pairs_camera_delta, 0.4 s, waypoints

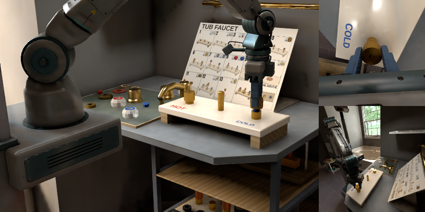R 276 -14 1301, 4 95 30, 39 -29 87, 34. Base. Camera 496, -4 -95 -30

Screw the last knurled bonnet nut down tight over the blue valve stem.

position x=+1 y=+5 z=+1 grip=-34 | base forward=+0 left=+0 turn_left=+0.0
